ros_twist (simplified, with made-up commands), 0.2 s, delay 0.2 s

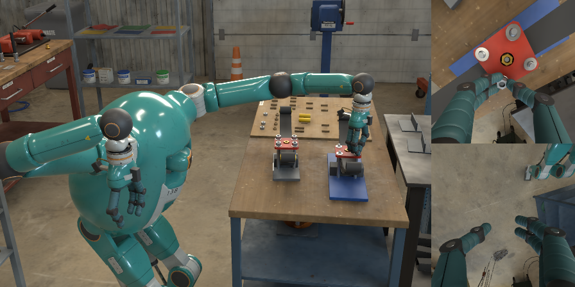R 266 -460 233, 0 0 -100, 0 100 0, 40, tips 0 -29 145, 12 28 146, -12 28 146. L 664 330 125, 0 1 -100, 36 93 1, 7, tips 0 13 145, 12 -8 146, -12 -13 146. Base. Camera 916 -1311 886, -39 82 -41, 91 42 -4

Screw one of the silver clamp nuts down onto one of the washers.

right_twist: {linear: {x: 0.000, y: 0.000, z: 0.000}, angular: {x: 0.00, y: 0.00, z: 0.00}}
right_gripper: {position: 0.041}
right_thumb: {thumb_x: 0.000, thumb_y: 0.000, thumb_z: 0.000}
right_index: {index_x: 0.000, index_y: 0.000, index_z: 0.000}
right_middle: {middle_x: 0.000, middle_y: 0.000, middle_z: 0.000}
left_twist: {linear: {x: 0.003, y: -0.002, z: -0.001}, angular: {x: 0.00, y: 0.01, z: -1.96}}
left_gripper: {position: 0.000}
left_thumb: {thumb_x: 0.000, thumb_y: 0.000, thumb_z: 0.000}
left_index: {index_x: 0.000, index_y: 0.000, index_z: 0.000}
left_middle: {middle_x: 0.000, middle_y: 0.000, middle_z: 0.000}
cmd_vel: {linear: {x: 0.000, y: 0.000}, angular: {z: 0.00}}
